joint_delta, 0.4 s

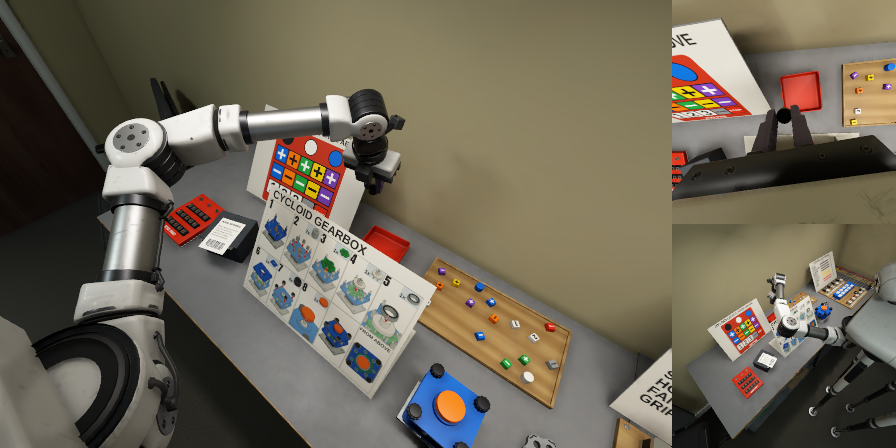R joints -54 109 84 96 86 81 -53, 827 44 260, 34 5 -94, 16 -99 1, 20. Torso joints 684. Base. Camera 341 -230 727, 53 42 -74, 64 -77 2

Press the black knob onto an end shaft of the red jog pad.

R403516506493498514433492 T499 B500500500
